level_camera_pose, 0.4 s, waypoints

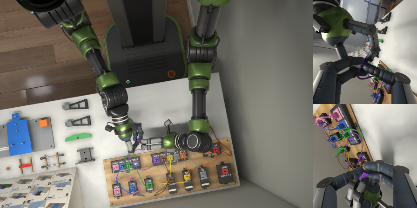R -65 1284 -51, 39 80 -47, 13 45 88, 3, tips 0 -11 129, 12 7 129, -12 12 130. L -58 1271 -55, -99 10 -7, 10 99 12, 0, tips 0 6 127, 12 -11 132, -12 -1 127. Base. Camera 1401, 0 100 8, 100 0 0
R484821237539580453513545588003t500500500i500500500m500500500 L485818236401510493510599512000t500500500i500500500m500500500 B500500500

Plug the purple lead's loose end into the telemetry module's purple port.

R484821237538580453513545588007t500498500i500503500m500502500 Lt500490494i500513492m500503499
